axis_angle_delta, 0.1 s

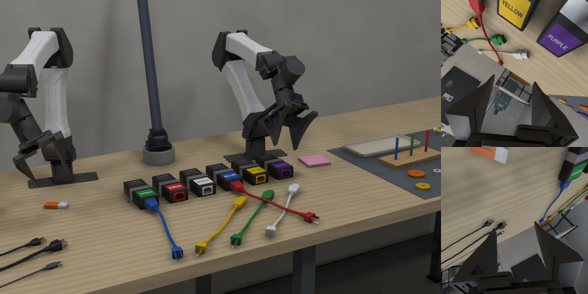R 332 -342 122, 47 36 -80, -18 93 32, 75. L 296 298 118, 74 -7 -67, -26 89 -37, 75. Camera 1884 -395 719, -90 29 -33, 31 95 -1

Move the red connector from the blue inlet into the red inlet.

left position: 0.0 -0.1 0.0; rotation: 0.87 0.46 -0.17 0.3
